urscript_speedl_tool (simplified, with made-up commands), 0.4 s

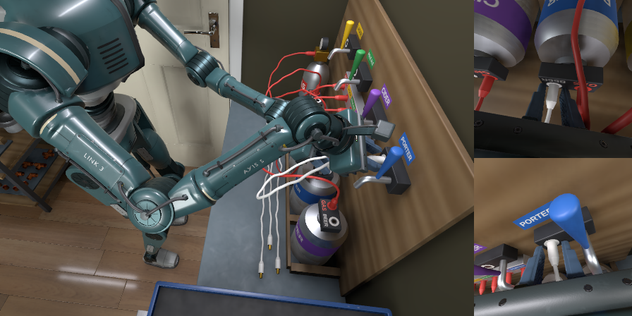R 283 407 333, 81 58 10, -10 30 -95, 28. L 263 593 455, 70 66 -27, 37 -1 93, 23. Base. Camera 839, 1 78 63, 100 -2 0

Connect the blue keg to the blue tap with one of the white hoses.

right: speedl(in_tool([-0.001, 0.001, -0.017, 0.00, 0.00, 0.00]), a=5)
right: rq_move(189)
left: speedl(in_tool([-0.001, -0.001, -0.018, 0.00, 0.00, 0.00]), a=5)
left: rq_move(189)
set_base([0.000, 0.000, 0.000])
